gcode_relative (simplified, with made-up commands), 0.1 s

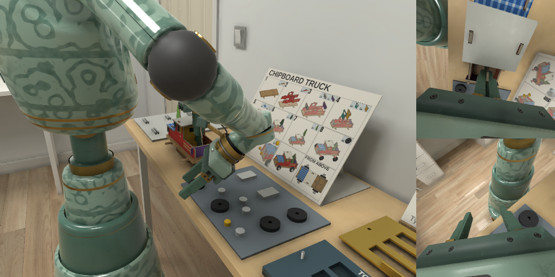R 222 -271 72, -67 25 -70, 34 94 0, 62. L 319 -35 107, 0 0 -100, 99 16 0, 4. Base. Camera 79 -873 450, 28 88 -39, 95 -31 0

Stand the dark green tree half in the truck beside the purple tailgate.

T2 G91 G1 X0.3 Y0.3 Z-1.6 A0.0 B0.0 C0.0 S0.0
